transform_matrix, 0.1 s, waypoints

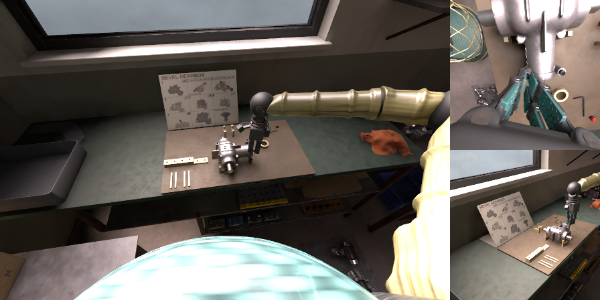R 667 -150 124, 0 0 -100, 97 -26 0, 8. Base. Head -2 49. Camera 128 -3 734, 66 -2 -75, -3 -100 0
matrix: 0.260 0.966 0.001 0.667 0.966 -0.260 0.003 -0.150 0.003 0.000 -1.000 0.124; gripper: 0.008
base: 0.000 0.000 0.000
head: -0.031 0.851

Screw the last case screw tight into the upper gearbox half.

matrix: 0.570 0.821 0.001 0.663 0.821 -0.570 -0.002 -0.148 -0.001 0.002 -1.000 0.123; gripper: 0.000
head: -0.018 0.851
